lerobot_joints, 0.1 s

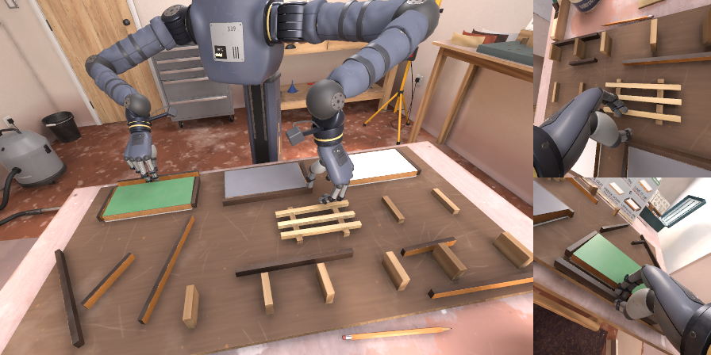R joints 64 46 -90 114 30 -49 55, 511 -89 33, 11 7 -99, 84 52 13, 5, tips 15 37 124, 24 57 125, 6 57 125, -10 43 56, -22 42 51. L joints 102 75 -118 105 77 -76 104, 457 411 78, -15 -40 -90, -30 -85 43, 31, tips 15 -24 124, 23 -70 126, 6 -69 125, -10 -40 66, -21 -39 60. Torso joints 634. Base. Camera 900 497 482, -70 -35 -63, -40 91 -6
{"right_j1.pos": 64.3, "right_j2.pos": 46.2, "right_j3.pos": -90.5, "right_j4.pos": 114.2, "right_j5.pos": 30.2, "right_j6.pos": -48.6, "right_j7.pos": 54.8, "right_grip.pos": 5, "right_thumb_x.pos": 15.1, "right_thumb_y.pos": 36.8, "right_thumb_z.pos": 123.6, "right_index_x.pos": 23.6, "right_index_y.pos": 56.5, "right_index_z.pos": 125.2, "right_middle_x.pos": 5.9, "right_middle_y.pos": 56.7, "right_middle_z.pos": 125.1, "right_ring_x.pos": -10.5, "right_ring_y.pos": 42.7, "right_ring_z.pos": 56.0, "right_little_x.pos": -21.9, "right_little_y.pos": 41.7, "right_little_z.pos": 51.2, "left_j1.pos": 101.7, "left_j2.pos": 74.5, "left_j3.pos": -118.2, "left_j4.pos": 105.4, "left_j5.pos": 76.9, "left_j6.pos": -75.6, "left_j7.pos": 103.6, "left_grip.pos": 32, "left_thumb_x.pos": 14.6, "left_thumb_y.pos": -23.8, "left_thumb_z.pos": 124.3, "left_index_x.pos": 23.4, "left_index_y.pos": -69.6, "left_index_z.pos": 125.5, "left_middle_x.pos": 6.0, "left_middle_y.pos": -69.5, "left_middle_z.pos": 125.4, "left_ring_x.pos": -9.9, "left_ring_y.pos": -40.1, "left_ring_z.pos": 66.1, "left_little_x.pos": -21.3, "left_little_y.pos": -39.2, "left_little_z.pos": 59.5, "t1.pos": 634.2, "forward.pos": 0.0, "left.pos": 0.0, "turn_left.pos": 0.0}

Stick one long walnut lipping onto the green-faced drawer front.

{"right_j1.pos": 64.3, "right_j2.pos": 46.2, "right_j3.pos": -90.5, "right_j4.pos": 114.1, "right_j5.pos": 30.1, "right_j6.pos": -48.6, "right_j7.pos": 54.8, "right_grip.pos": 0, "right_thumb_x.pos": 15.6, "right_thumb_y.pos": 44.8, "right_thumb_z.pos": 121.1, "right_index_x.pos": 23.1, "right_index_y.pos": 52.5, "right_index_z.pos": 123.7, "right_middle_x.pos": 5.9, "right_middle_y.pos": 52.2, "right_middle_z.pos": 123.1, "right_ring_x.pos": -10.7, "right_ring_y.pos": 43.1, "right_ring_z.pos": 55.7, "right_little_x.pos": -21.2, "right_little_y.pos": 41.0, "right_little_z.pos": 51.4, "left_j1.pos": 101.8, "left_j2.pos": 74.5, "left_j3.pos": -118.2, "left_j4.pos": 105.4, "left_j5.pos": 76.9, "left_j6.pos": -75.6, "left_j7.pos": 103.6, "left_grip.pos": 32, "left_thumb_x.pos": 15.0, "left_thumb_y.pos": -23.8, "left_thumb_z.pos": 124.9, "left_index_x.pos": 23.3, "left_index_y.pos": -69.5, "left_index_z.pos": 125.6, "left_middle_x.pos": 6.0, "left_middle_y.pos": -69.6, "left_middle_z.pos": 125.5, "left_ring_x.pos": -9.9, "left_ring_y.pos": -40.1, "left_ring_z.pos": 66.1, "left_little_x.pos": -21.0, "left_little_y.pos": -39.3, "left_little_z.pos": 59.6, "t1.pos": 634.2, "forward.pos": 0.1, "left.pos": 0.0, "turn_left.pos": 0.0}
